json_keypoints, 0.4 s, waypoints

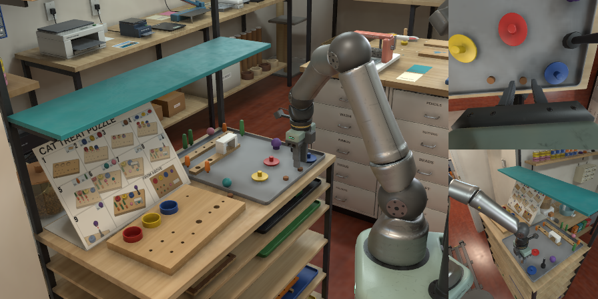R 321 -331 39, 0 0 -100, -42 -91 0, 34. Base. Camera 192 1165 832, 22 -87 -44, -97 -22 -5
{"arm": {"points": [320.5, -330.8, 159.4, 332.0, -306.9, 39.4, 309.6, -355.7, 39.5]}, "base": [0.0, 0.0, 0.000]}

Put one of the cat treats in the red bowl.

{"arm": {"points": [320.1, -329.7, 139.1, 331.4, -306.1, 18.9, 308.9, -354.9, 19.2]}, "base": [0.1, 0.3, 0.000]}
